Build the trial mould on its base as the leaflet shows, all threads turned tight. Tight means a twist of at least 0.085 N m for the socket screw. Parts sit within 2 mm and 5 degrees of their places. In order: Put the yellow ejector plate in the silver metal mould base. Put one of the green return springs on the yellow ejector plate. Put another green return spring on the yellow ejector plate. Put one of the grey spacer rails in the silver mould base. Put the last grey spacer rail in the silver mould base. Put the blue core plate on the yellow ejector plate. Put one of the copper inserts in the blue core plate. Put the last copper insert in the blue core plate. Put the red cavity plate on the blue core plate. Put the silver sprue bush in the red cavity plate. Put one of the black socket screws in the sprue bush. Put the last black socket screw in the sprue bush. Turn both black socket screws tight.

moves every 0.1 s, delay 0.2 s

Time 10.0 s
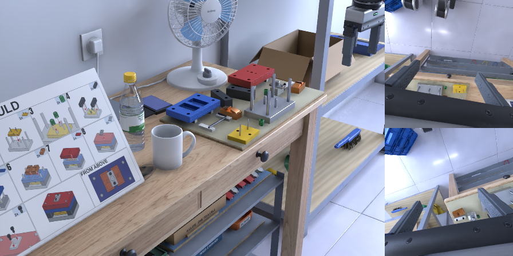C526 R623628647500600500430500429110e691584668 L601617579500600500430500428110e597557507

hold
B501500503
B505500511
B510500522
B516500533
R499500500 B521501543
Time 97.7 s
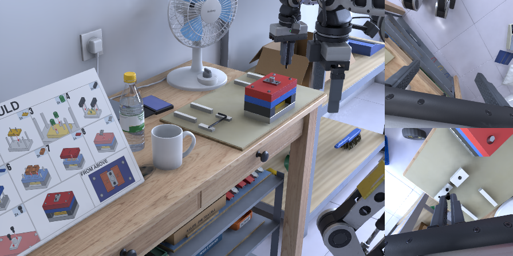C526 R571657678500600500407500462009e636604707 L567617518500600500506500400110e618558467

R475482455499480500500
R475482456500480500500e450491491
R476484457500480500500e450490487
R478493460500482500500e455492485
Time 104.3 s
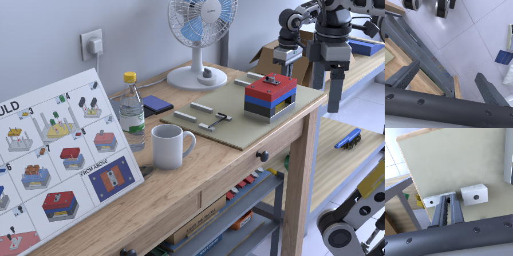C526 R575679685500600500439500421008e641604707 L567617518500600500506500400110e618558467

R499468495
R496461489
R492462478
R489469467
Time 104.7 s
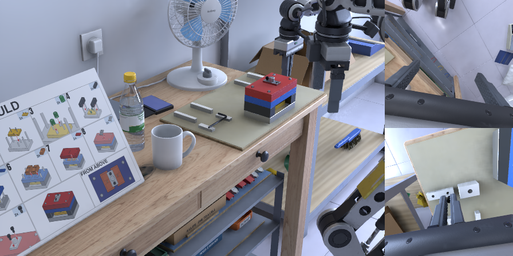C526 R574666683499600500439499421008e642604707 L567617518500600500506500400110e618557467

R487476460
R487481456
R486482455
R486483455
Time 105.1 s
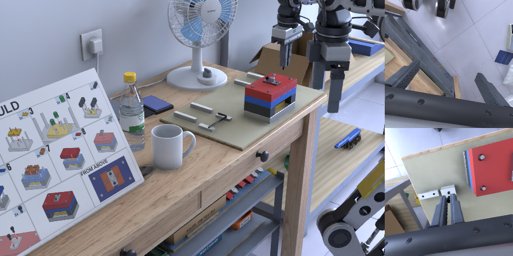C526 R569654667500600500439500421008e629603707 L567617518500600500506500400110e618557467

R486483456e452491491 Le500500500
R486485457e454487487
R487494461e459491486
R490506467
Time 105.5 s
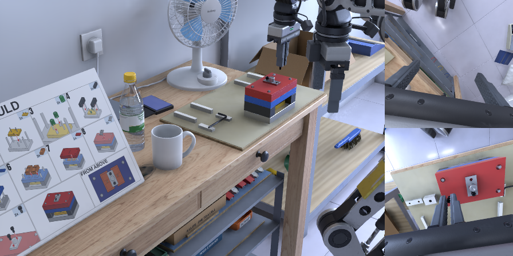C526 R563647647500600500439500421008e608600703 L567617518500600500506500400110e618557467

R494514481
R498516493
R500510500
hold
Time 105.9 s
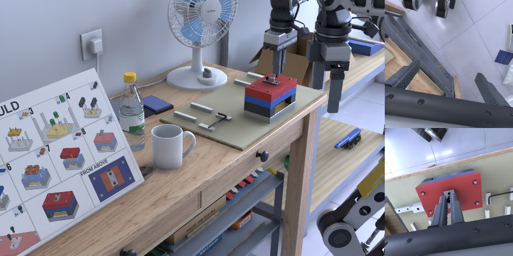C526 R561651638500600500439500421008e599600699 L567617518500600500506500400110e618557467

hold
R500500500
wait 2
R500501500
R500503500
R500505500
R500506500
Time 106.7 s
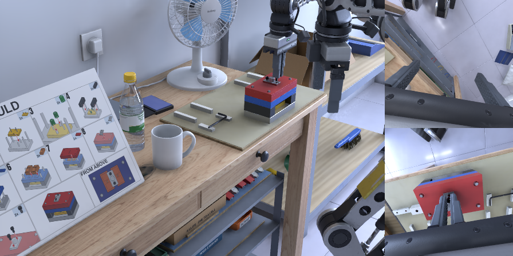C526 R561653638500600500439500421008e599600699 L567617518500600500506500400110e618558467

R500506500
R500505500
R500503500
hold
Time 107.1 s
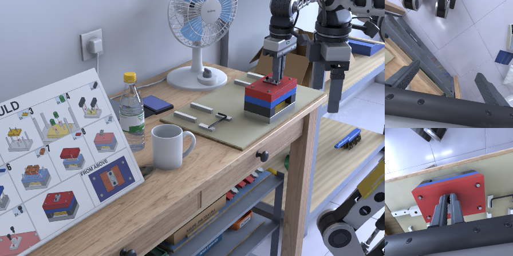C526 R561655638500600500439500421008e599601699 L567617518500600500506500400110e618558467

hold
R500501500500500499538
hold
R500501500
hold
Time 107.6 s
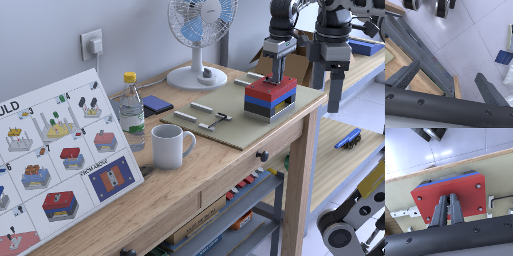C526 R561656638500600500439500421028e599601699 L567617518500600500506500400110e618558467

R499500501500503501500
R497500502500509501500
R495501504500517500500
R492502506500526500500
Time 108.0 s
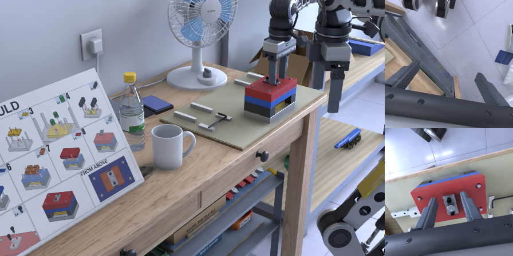C526 R560656638500600500436500423046e599601699 L567617518500600500506500400110e618558467

R492502506500532500500
R495501504500536500500
R497501502500536500500e500498500
R499501501500533500500
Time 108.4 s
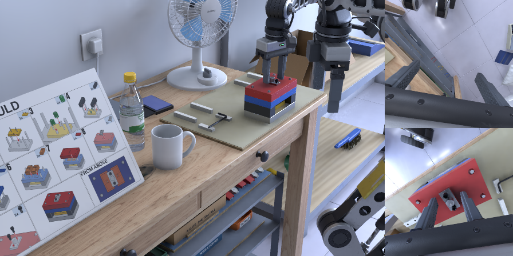C526 R557656641500600500411500455046e599602699 L567617518500600500506500400110e618558467

R500500500500527500500
R500500500500519500500
R500500500500510500500
R500500500500504500500
